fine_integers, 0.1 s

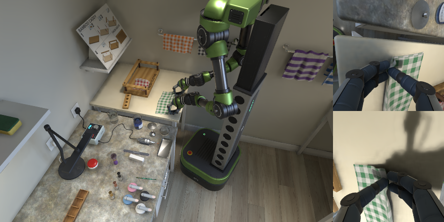R 378 63 26, 42 17 -89, -81 -37 -46, 0, tips 0 -9 145, 12 6 146, -12 6 147. L 297 250 25, 42 18 -89, 81 37 46, 0, tips 0 8 145, 12 -6 147, -12 -6 146. Base. Camera -340 1166 1219, 41 -55 -73, -80 -60 0
37828,6290,2561,-22906,14826,-3741,0,0,-945,14500,1152,606,14646,-1151,589,14681,29672,24964,2538,15252,23702,5621,0,0,798,14486,1151,-592,14662,-1151,-619,14625,0,0,0

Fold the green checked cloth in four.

37619,6156,2830,-22903,14832,-3749,1476,0,-1845,14600,1151,1806,14646,-1152,1789,14681,29404,24913,2899,15258,23708,5646,1485,0,1898,14586,1152,-1792,14662,-1151,-1819,14725,-6,0,-3
